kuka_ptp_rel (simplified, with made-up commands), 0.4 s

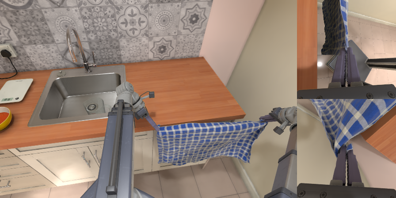R joints 3 116 117 22 -66 1, 785 -133 946, 43 31 -85, 7 93 37, 3. L joints 39 6 6 38 -110 113, 396 271 971, 10 -66 -74, -61 -63 48, 3. Torso joints 659. Camera 26 48 1611, 56 41 -72, 59 -81 0

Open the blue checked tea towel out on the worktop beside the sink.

R: PTP_REL {A1 -0.04, A2 -0.4, A3 -0.4, A4 -0.19, A5 0.12, A6 -42.31}
R: GRIP(0.0)
L: GRIP(4.7)
